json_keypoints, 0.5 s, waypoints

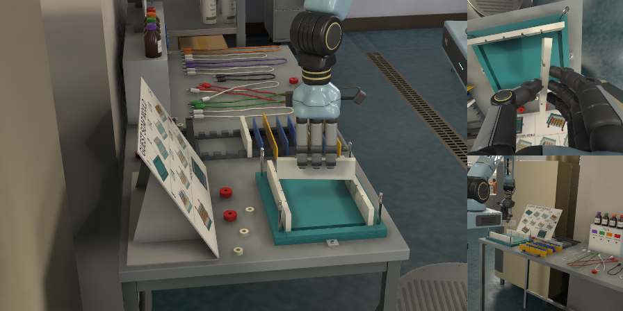R 526 437 1045, -4 1 -100, 1 100 1, 6, tips 0 -16 176, 30 13 178, 0 13 178, -30 12 178. Base. Camera 571 1829 1736, 9 -89 -44, -100 -9 -2
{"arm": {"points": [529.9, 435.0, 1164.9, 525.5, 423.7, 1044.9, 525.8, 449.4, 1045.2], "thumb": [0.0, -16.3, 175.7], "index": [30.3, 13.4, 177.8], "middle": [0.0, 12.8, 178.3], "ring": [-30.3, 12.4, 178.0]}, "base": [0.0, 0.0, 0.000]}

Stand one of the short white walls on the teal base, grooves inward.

{"arm": {"points": [496.2, 493.9, 1135.9, 492.7, 485.6, 1015.8, 488.6, 505.2, 1016.3], "thumb": [0.0, 6.9, 164.2], "index": [30.3, 1.6, 173.1], "middle": [0.0, -0.3, 172.7], "ring": [-30.3, 0.0, 172.4]}, "base": [-0.1, 0.0, 0.000]}
